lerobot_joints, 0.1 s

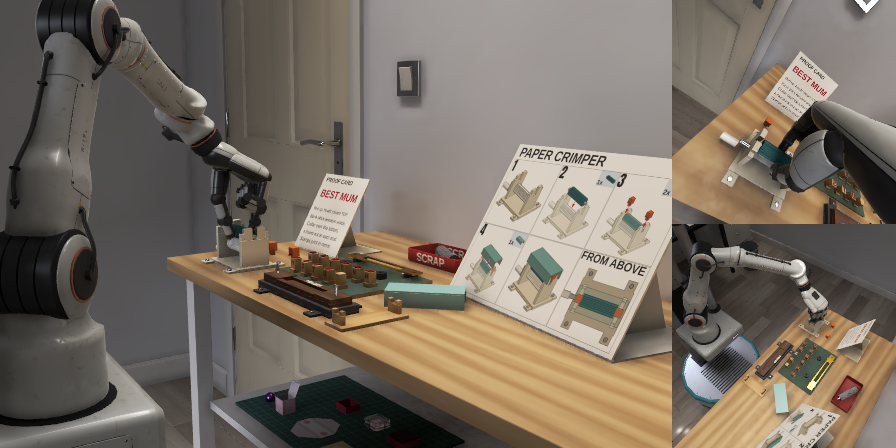R joints -50 18 94 -53 56 53, 544 433 78, 0 -2 -100, 100 3 0, 14, tips 23 41 177, 23 89 179, 9 64 89, -14 61 80, -31 60 72. Torso joints 345. Camera -122 -1044 365, 51 84 -17, 85 -52 -1
{"j1.pos": -49.5, "j2.pos": 18.0, "j3.pos": 94.3, "j4.pos": -52.8, "j5.pos": 56.4, "j6.pos": 53.2, "grip.pos": 10, "thumb_x.pos": 22.7, "thumb_y.pos": 41.4, "thumb_z.pos": 176.7, "index_x.pos": 22.8, "index_y.pos": 88.5, "index_z.pos": 178.7, "middle_x.pos": 9.3, "middle_y.pos": 63.9, "middle_z.pos": 89.0, "ring_x.pos": -14.2, "ring_y.pos": 60.6, "ring_z.pos": 79.6, "little_x.pos": -31.4, "little_y.pos": 59.7, "little_z.pos": 72.3, "t1.pos": 345.1}

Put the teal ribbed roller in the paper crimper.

{"j1.pos": -49.5, "j2.pos": 18.0, "j3.pos": 94.4, "j4.pos": -52.8, "j5.pos": 56.4, "j6.pos": 53.3, "grip.pos": 12, "thumb_x.pos": 22.7, "thumb_y.pos": 38.4, "thumb_z.pos": 176.7, "index_x.pos": 22.8, "index_y.pos": 89.9, "index_z.pos": 178.7, "middle_x.pos": 9.3, "middle_y.pos": 64.0, "middle_z.pos": 88.9, "ring_x.pos": -14.8, "ring_y.pos": 60.3, "ring_z.pos": 80.3, "little_x.pos": -30.9, "little_y.pos": 59.7, "little_z.pos": 72.2, "t1.pos": 345.2}
